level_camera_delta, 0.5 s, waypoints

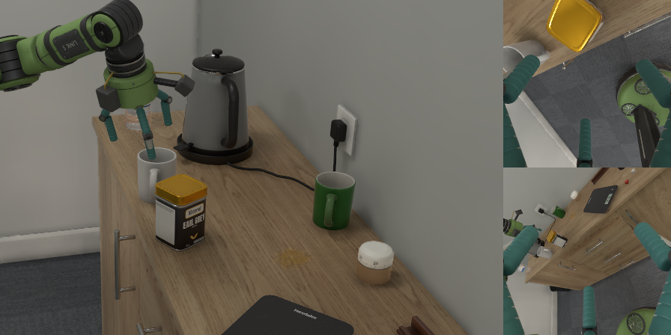R -431 467 753, 86 30 41, 34 25 -91, 102. L -153 586 1331, 18 97 19, 32 13 -94, 102. Camera 805, 2 43 90, 100 -6 0

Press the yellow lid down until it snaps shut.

done
